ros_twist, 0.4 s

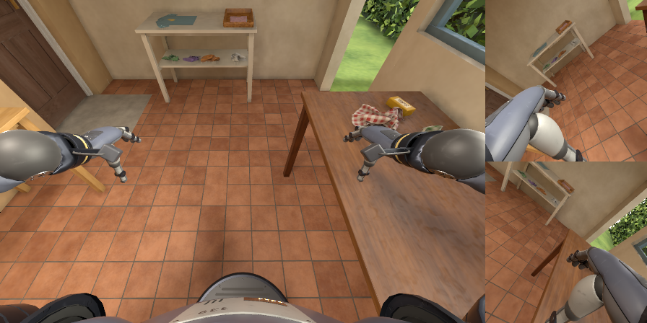R 435 -299 213, 18 0 -98, 98 1 18, 96, tips 16 -12 123, 21 106 124, 4 106 125, -12 107 121, -28 104 102. L 431 301 214, 18 0 -98, -98 -1 -18, 96, tips 15 13 123, 21 -106 124, 4 -106 125, -13 -107 122, -27 -101 104. Base. Head 0 52. Camera 120 0 593, 62 0 -79, 0 -100 0

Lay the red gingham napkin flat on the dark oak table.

right_twist: {linear: {x: 0.000, y: 0.000, z: 0.000}, angular: {x: 0.00, y: 0.00, z: 0.00}}
right_gripper: {position: 0.096}
right_thumb: {thumb_x: 0.000, thumb_y: 0.000, thumb_z: 0.000}
right_index: {index_x: 0.000, index_y: 0.000, index_z: 0.000}
right_middle: {middle_x: 0.000, middle_y: 0.000, middle_z: 0.000}
right_ring: {ring_x: 0.000, ring_y: 0.000, ring_z: 0.000}
right_little: {little_x: 0.000, little_y: 0.000, little_z: 0.000}
left_twist: {linear: {x: 0.000, y: 0.000, z: 0.000}, angular: {x: 0.00, y: 0.00, z: 0.00}}
left_gripper: {position: 0.096}
left_thumb: {thumb_x: 0.000, thumb_y: 0.000, thumb_z: 0.000}
left_index: {index_x: 0.000, index_y: 0.000, index_z: 0.000}
left_middle: {middle_x: 0.000, middle_y: 0.000, middle_z: 0.000}
left_ring: {ring_x: 0.000, ring_y: 0.000, ring_z: 0.000}
left_little: {little_x: 0.000, little_y: 0.000, little_z: 0.000}
cmd_vel: {linear: {x: 0.236, y: 0.000}, angular: {z: 0.000}}
head: {pan: 0.00, tilt: 0.00}
